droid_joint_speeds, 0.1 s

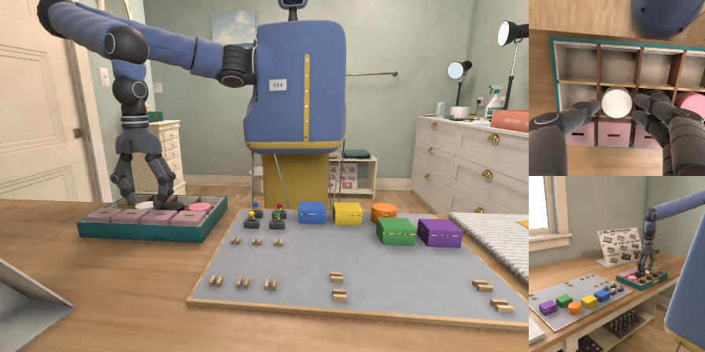R joints 117 56 -126 125 -71 4 64, 607 -350 826, 1 0 -100, -1 100 0, 57, tips 0 -41 176, 15 39 178, -15 39 178. Torso joints 586. Base. Camera 1246 64 1059, -95 -16 -26, -15 99 -2

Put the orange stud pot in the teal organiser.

[0.10, -0.01, 0.08, 0.05, -0.10, 0.12, 0.07, 0.62, 0.000, 0.000, 0.000, 0.000, 0.000, 0.000, 0.000, 0.000, 0.000, 0.001, 0.000, 0.000, 0.00]
